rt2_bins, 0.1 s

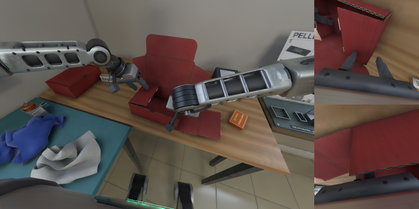R 424 -53 23, 51 -12 -85, 24 97 0, 2. L 482 148 87, 33 -42 -84, 22 91 -36, 58. Base. Head 9 48. Camera 117 12 391, 66 10 -74, 16 -99 0

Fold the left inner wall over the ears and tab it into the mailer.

0 128 128 128 128 128 128 255 128 128 125 136 126 128 121 128 128 128 128 128
